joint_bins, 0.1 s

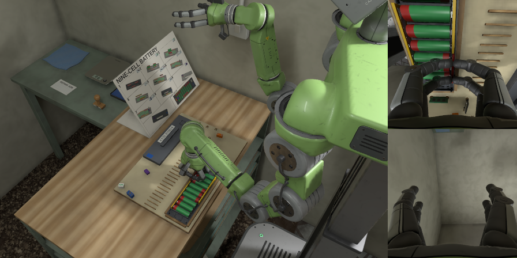R joints -4 -6 58 109 147 98 61, 612 -182 549, 98 0 -18, 0 100 0, 126, tips 18 -74 147, 18 74 147, -18 74 147, -18 -74 147. L joints -17 -12 30 86 136 130 -29, 432 80 33, -1 -5 -100, 100 0 -1, 0, tips 18 8 131, 18 -7 131, -18 -7 130, -18 8 131. Torso joints 814. Base. Camera 51 703 1120, 35 -57 -75, -85 -52 0

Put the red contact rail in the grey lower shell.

128 128 128 128 128 128 128 255 128 128 128 128 128 128 128 128 128 128 128 128 126 129 128 126 125 129 128 0 128 129 128 128 127 128 128 126 128 128 130 128 128 128 128 128
